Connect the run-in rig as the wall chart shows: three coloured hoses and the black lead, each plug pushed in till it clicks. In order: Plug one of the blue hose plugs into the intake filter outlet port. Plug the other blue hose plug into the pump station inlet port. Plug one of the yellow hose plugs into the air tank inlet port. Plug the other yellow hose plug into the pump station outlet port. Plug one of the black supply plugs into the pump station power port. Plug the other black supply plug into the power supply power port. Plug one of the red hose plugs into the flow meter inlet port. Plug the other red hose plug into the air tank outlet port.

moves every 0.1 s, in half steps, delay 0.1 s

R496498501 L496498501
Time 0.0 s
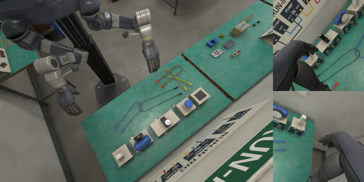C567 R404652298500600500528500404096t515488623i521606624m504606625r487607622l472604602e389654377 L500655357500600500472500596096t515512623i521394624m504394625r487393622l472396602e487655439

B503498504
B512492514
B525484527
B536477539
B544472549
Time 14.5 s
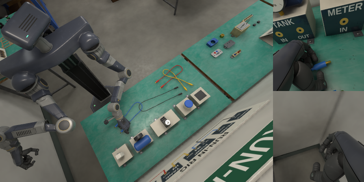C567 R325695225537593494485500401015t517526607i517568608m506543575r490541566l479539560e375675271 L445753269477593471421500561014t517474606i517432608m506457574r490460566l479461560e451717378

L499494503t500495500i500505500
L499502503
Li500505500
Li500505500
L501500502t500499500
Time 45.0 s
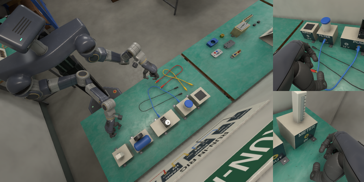C567 R441728265532593481449500414015t517526607i517568608m506543575r490541566l479539560e381685354 L503695350493593464402500519014t517474607i517433608m506457574r490460566l478461559e449709409

B500501500
B500504500
B500510500
B500515500
L501500504 B500520500
B501525500
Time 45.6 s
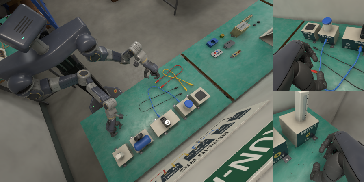C567 R444728267532593481449500414015t517526607i517568608m506543575r490541566l479539560e384685356 L505695352493593464402500519014t517474607i517433608m506457574r490460566l478461559e452709411

B501529500
L498498501 B501533499
B500537499
B500542500
B501546500
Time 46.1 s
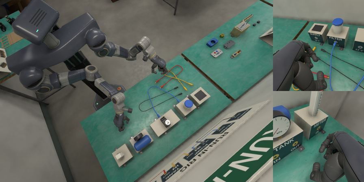C567 R457728277532593481449500414015t517526607i517568608m506543575r490541566l479539560e398685366 L519695361493593464402500519014t517474607i517433608m506457574r490460566l478461559e465709420

B501549500
B501552500
B501554500
B501557499
B501559499
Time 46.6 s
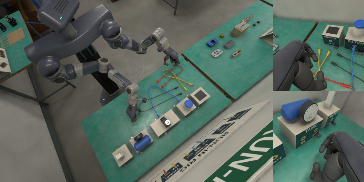C567 R480728293532593481449500414015t517526607i517568608m506543575r490541566l479539560e420685381 L542695377493593464402500519014t517474607i517433608m506457574r490460566l478461559e488709436

B501561500
B501563500
B501564500
B501564499
B501564499
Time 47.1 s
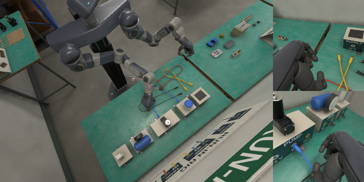C567 R505728310532593480449500414015t517526607i517568608m506543575r490541566l479539560e448685401 L567695394493593464402500519014t517474607i517433608m506457574r490460566l478461559e516709455

B501564500
B501563500
B501562500
B501561499
B501560500
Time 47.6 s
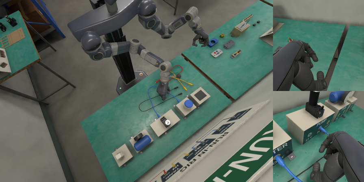C567 R533728330532593480449500414015t517526607i517568608m506543575r490541566l479539560e477685421 L596695414493593464402500519014t517474607i517433608m506457574r490460566l478461559e545709475

B501557500
B501554500
B501552499
B501549499
B501545500
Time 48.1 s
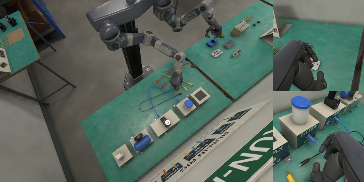C567 R559728348532593480449500414015t517526607i517568608m506543575r490541566l479539560e502685438 L622695432492593464402500519014t517474607i517433608m506457574r490460566l478461559e570709493

B501541500
B501538500
B501533500
B500529500
B500524500
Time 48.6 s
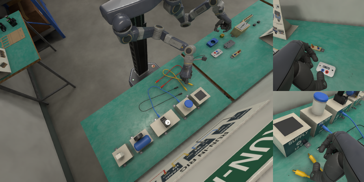C567 R580728362532593480449500414015t517526607i517568608m506543575r490541566l479539560e520685451 L642695446492593464402500519014t517474607i517433608m506457574r490460566l478461559e589709505

B500519499
B500514500
B500510500
hold
hold
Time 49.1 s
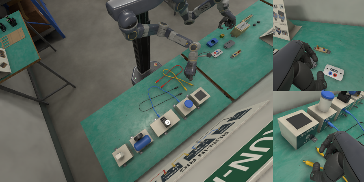C567 R588728367532593480449500414015t517526607i517568608m506543575r490541566l479539560e528685456 L650695452492593464402500519014t517474607i517433608m506457574r490460566l478461559e596709511

hold
hold
hold
hold
hold
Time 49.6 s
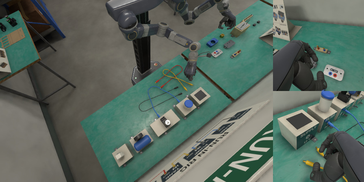C567 R587728367532593480449500414015t517526607i517568608m506543575r490541566l479539560e529685456 L650695451493593464402500519014t517474607i517433608m506457574r490460566l478461559e597709511

hold
hold
R497514499
R499532496500498500500
R500554494
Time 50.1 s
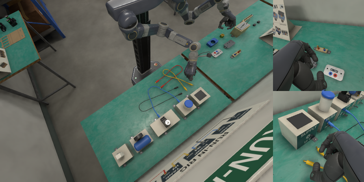C567 R588729367532593480449500414015t517526607i517568608m506543575r490541566l479539560e528686456 L650695452492593464402500519014t517474607i517433608m506457574r490460566l478461559e597709511

R499568492502498499500
R497562493502498499500e494520485
R498542494
R499518498
hold
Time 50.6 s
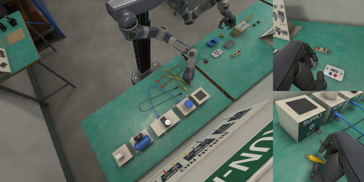C567 R588744365532593482450500413015t517526607i517568608m506543575r490541566l479539560e527692452 L650695451492593464402500519014t517474607i517433608m506457574r490460566l478461559e597709511

R498498501
hold
R496502500500498500500
R493514492
R490528487499498498500
R491532488
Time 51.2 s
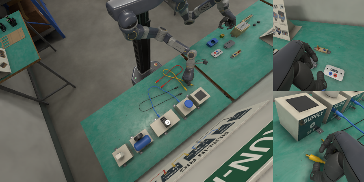C567 R588746365532593482451500413015t517526607i517568608m506543575r490541566l479539560e526693451 L650695452492593464402500519014t517474607i517433608m506457574r490460566l478461559e597709511

R494526496t500505499i500496500
R498516501i500495500
R498510501t500505500
Ri501495500
Ri501495500
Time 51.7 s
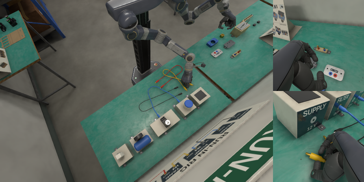C567 R587752363533593482451500413009t517530606i518564608m507543575r490541566l479539560e525696449 L650695452492593464402500519014t517474607i517433608m506457574r490460566l478461559e597709511

Rt501501500i501495500
R496500501t500502500i500495500
Rt500503500i500495500
R498502501t500500499i500499499
Rt501503498i501497498m500500498r500500498l500500498
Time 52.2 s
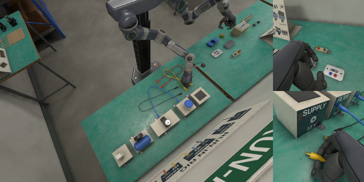C567 R587752363533593482451500413004t517532607i518558608m507543575r490541566l479539560e525696449 L650695452492593464402500519014t517474607i517433608m506457574r490460566l478461559e597709511

Rt501506496i501494496m500500497r500500497l500500497
Rt501508496i501493496
Rt500508497i501492497m500500497r500500497l501500497
R496498501t500509497i502490496m500500497r500500497
R494490500t501512495i503487494m500500497l501501498
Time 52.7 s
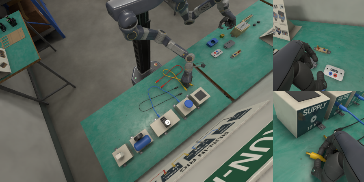C567 R587753363533593482451500413002t518534605i519557607m507544571r490540563l479539557e525696449 L650695451492593464402500519014t517474607i517433608m506457574r490460566l478461559e597709511

R490480502t501513494i503487492m500500497r500500497l500500498
R475464503500502500500t502514493i503486492m500500497l500500498e498488522
R455450505500504500500i503486491m500500497r500501497l500500498e492486535
R434442507498504501500e483490545
R419440508498506501500m500500497r500501498l500501498
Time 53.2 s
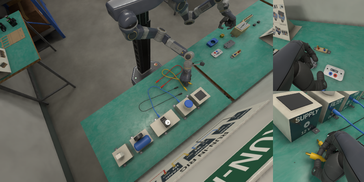C567 R582746364533593482450500413001t518534606i518556608m507544567r490540559l479540554e524694454 L650695451492593464402500519014t517474607i517433608m506457574r490460566l478461559e597709511

R414440510500508500500
R413442508500508500500m500501498r500501498
R412448500501506502500e482488531
R410460495501506502500m500501499l500501499e486490525
R406474485500508500500r499501499e489498515
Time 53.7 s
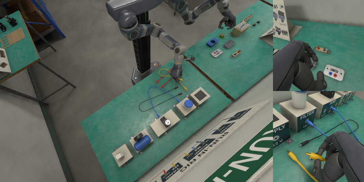C567 R559730365532593479445500416002t518534606i519556608m507544563r490542557l479541552e517692466 L650695452492593464402500519014t517474607i517433608m506457574r490460566l478461559e597709511

R404486475500508500500
R404490469500506500500
R405492466501506502500
R404494465501508502500
R406496464500508500500
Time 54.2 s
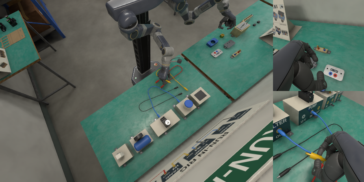C567 R534726358530593478440500420002t518534606i519556608m507545563r490542556l478542551e515694466 L650695451492593464402500519014t517474607i517433608m506457574r490460566l478461559e597709511

R410496458498506501500
R416498449498506501500
R420504439500506500500
R425506430500506500500
R429508429500506500500
